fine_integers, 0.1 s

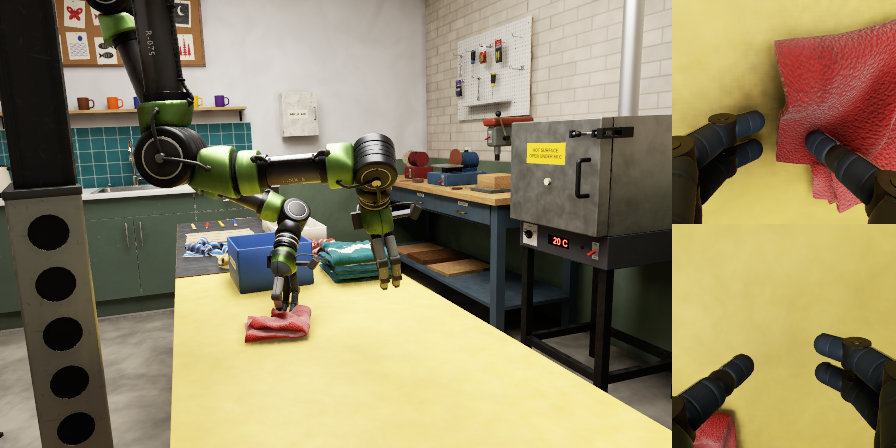R 427 -353 963, 14 -3 -99, -39 -92 -3, 44, tips 0 -31 146, 12 30 147, -12 30 146. L 348 -38 821, -10 -10 -99, -69 -70 14, 29, tips 0 24 145, 12 -22 146, -12 -23 146. Base. Camera -111 -1113 1227, 49 86 -17, 86 -50 -4
42661,-35318,96330,30700,-6192,2249,4359,0,-3085,14562,1151,2983,14657,-1152,2986,14630,34820,-3847,82101,27820,-11403,-832,2944,0,2409,14506,1152,-2233,14635,-1151,-2257,14634,0,0,0

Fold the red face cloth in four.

42696,-35338,96316,30702,-6193,2239,4385,0,-3102,14562,1152,3002,14656,-1152,3005,14628,34786,-3793,81791,27887,-11417,-817,2514,0,2014,14506,1152,-1833,14635,-1151,-1857,14635,15,9,1
